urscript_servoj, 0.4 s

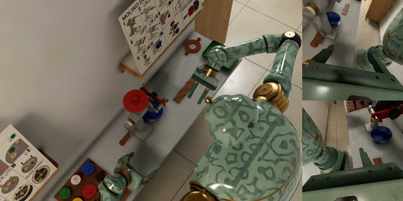R joints 61 80 -66 128 -74 57 -77, 369 -187 933, 0 79 -61, 100 0 0, 41. L joints 110 78 -119 128 -64 47 -80, 371 181 931, 0 -78 -62, -100 0 1, 110. Torso joints 269. Base. Camera -7 464 2315, 33 -34 -88, -79 -61 -7
servoj([1.0697, 1.3910, -1.1518, 2.2364, -1.2997, 0.9888, -1.3454]) # right
rq_move(160) # right
servoj([1.9131, 1.3543, -2.0708, 2.2351, -1.1101, 0.8162, -1.3979]) # left
rq_move(0) # left
set_torso([0.269])
set_base([0.000, 0.000, 0.0000])

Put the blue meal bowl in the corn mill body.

halt
